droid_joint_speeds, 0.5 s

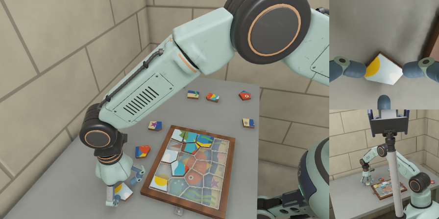R joints -21 50 72 -4 50 -138, 565 220 31, 2 -1 -100, -95 31 -2, 51, tips 0 -33 134, 29 17 134, -29 17 135. Torso joints 276. Base. Camera 315 467 580, 29 -71 -64, -94 -33 -5

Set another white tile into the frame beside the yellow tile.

[0.00, 0.03, -0.02, 0.00, -0.01, -0.03, 0.64, 0.000, 0.000, 0.000, 0.000, 0.000, 0.000, 0.000, 0.000, 0.000, 0.000, 0.000, 0.000, 0.000]
